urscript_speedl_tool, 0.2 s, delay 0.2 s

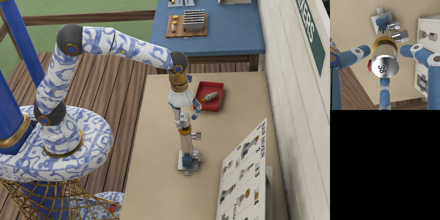R -38 982 989, 2 100 0, 64 -1 -77, 54, tips 0 -35 146, 30 18 146, -31 17 146. Base. Camera 1227, -7 68 73, 99 11 0

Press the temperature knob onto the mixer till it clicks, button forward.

speedl(in_tool([0.002, -0.001, -0.092, 0.00, 0.00, 0.00]), a=5)
rq_move(129)
set_thumb([0.000, -0.012, -0.001])
set_index([0.010, 0.005, -0.001])
set_middle([-0.009, 0.006, -0.001])
set_base([0.000, 0.000, 0.00])
